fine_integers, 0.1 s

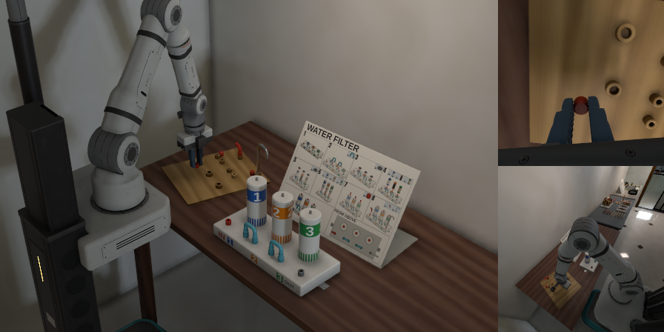R 442 143 77, -1 0 -100, 100 -7 -1, 16. Base. Camera -796 -1515 1375, 56 63 -54, 75 -67 0
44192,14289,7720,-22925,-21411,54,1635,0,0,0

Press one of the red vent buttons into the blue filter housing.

43624,9731,10233,-22823,-21527,79,36,-9,-1,0
